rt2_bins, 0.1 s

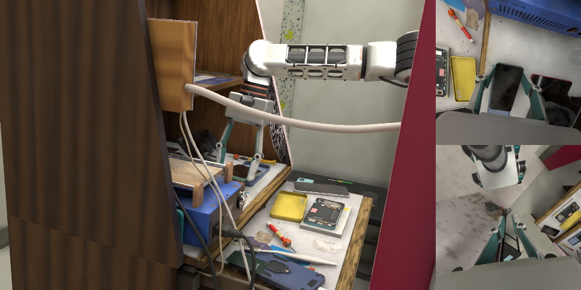R 316 50 311, 0 -1 -100, 0 100 -1, 20. L 640 610 51, -3 19 -98, 79 60 9, 71. Camera -190 1132 387, 84 -47 -28, -47 -88 7

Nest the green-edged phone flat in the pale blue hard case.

0 128 128 128 128 128 128 219 127 127 128 129 129 128 146
